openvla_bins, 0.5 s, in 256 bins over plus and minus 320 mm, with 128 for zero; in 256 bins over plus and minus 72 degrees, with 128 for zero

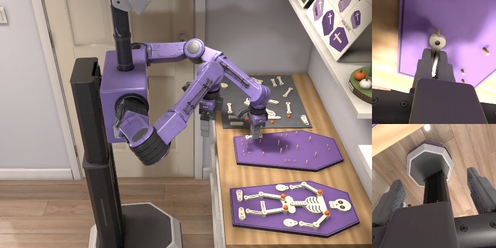R 81 3 1455, 1 81 59, -29 56 -77, 94. L 299 48 1773, 1 81 58, 18 57 -80, 11. Base. Camera 1146, -1 -81 -59

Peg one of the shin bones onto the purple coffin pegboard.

128 128 128 128 128 128 255 129 134 132 128 128 128 0 128 128 128
